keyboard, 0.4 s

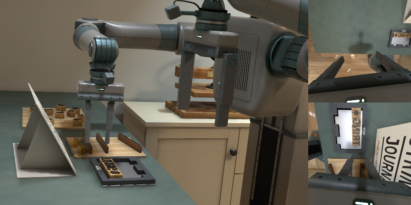R -131 398 1347, 0 100 0, -98 0 -19, 46. L 115 206 954, 0 100 0, -47 0 89, 128. Base. Camera 467, 2 20 98, 100 -9 0

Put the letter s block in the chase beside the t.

R> a68 r5 w108 e14
